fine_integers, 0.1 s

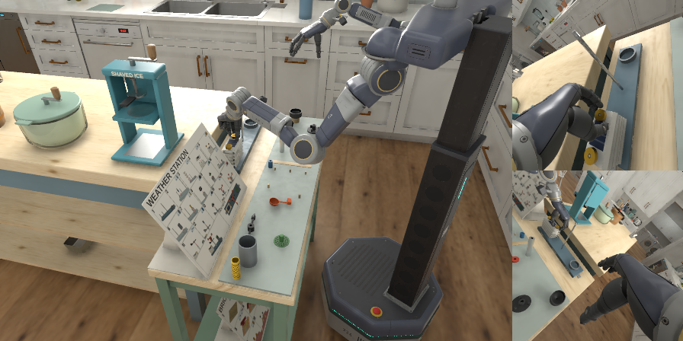R 584 -115 1118, 10 14 -99, 57 80 17, 96, tips 15 -12 123, 21 106 124, 4 106 125, -13 107 122, -28 104 102. L 589 318 917, 0 0 -100, -93 37 0, 30, tips 17 -24 125, 24 -69 126, 6 -68 125, -10 -40 59, -22 -40 53. Base. Camera -356 1167 1705, 56 -57 -61, -73 -69 -2
58369,-11533,111800,9307,29325,2532,9600,1495,-1204,12306,2111,10565,12424,395,10633,12532,-1254,10669,12162,-2814,10437,10222,58913,31830,91688,17626,-25983,1,3034,1658,-2360,12452,2358,-6949,12608,611,-6840,12519,-984,-4032,5927,-2214,-4040,5346,0,0,0

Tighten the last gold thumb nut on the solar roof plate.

58404,-11561,111774,9312,29327,2543,9600,1492,-1200,12307,2113,10562,12425,393,10631,12533,-1256,10666,12164,-2815,10434,10224,58889,31658,91620,22921,-21447,-1,3144,1558,-2360,12452,2372,-7015,12509,608,-6894,12517,-987,-3982,6437,-2127,-3970,5784,-8,-7,-3
